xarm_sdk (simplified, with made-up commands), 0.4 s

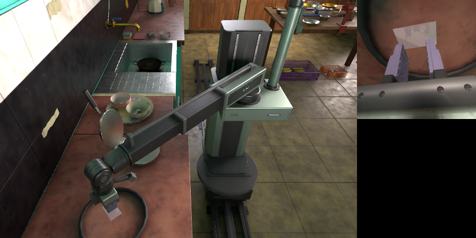R 624 -603 49, 0 0 -100, 77 64 0, 30. Base. Camera 1083 -351 840, -76 0 -65, 0 100 0
arm.set_servo_cartesian([624.2, -603.0, 49.4, 179.9, -0.1, 129.5])
arm.set_gripper_position(272)
base.move(0.0, 0.0, 0.0)

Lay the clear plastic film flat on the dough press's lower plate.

arm.set_servo_cartesian([624.0, -602.9, 17.7, 179.8, -0.1, 129.5])
